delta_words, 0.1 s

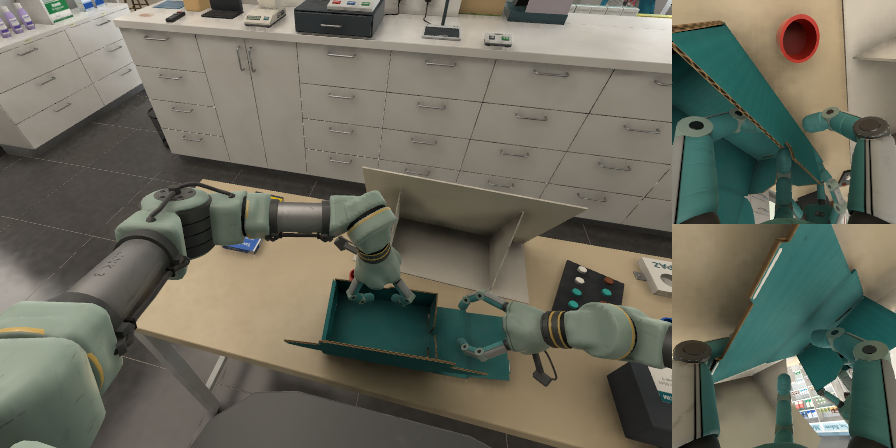R 275 631 321, -58 71 40, -80 -60 -9, 66, tips 0 -41 143, 36 21 143, -35 21 143. L 100 600 381, 22 97 4, 18 -8 98, 44, tips 0 31 133, 26 -15 133, -25 -15 132. Base. Camera 669, 0 72 70, 100 0 0

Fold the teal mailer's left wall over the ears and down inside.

R right 0 open 1t500500500i500500500m500500500 L left 7 up 31 near 1 tipaway 0 close 1t500500500i500500500m500500500 B500500500
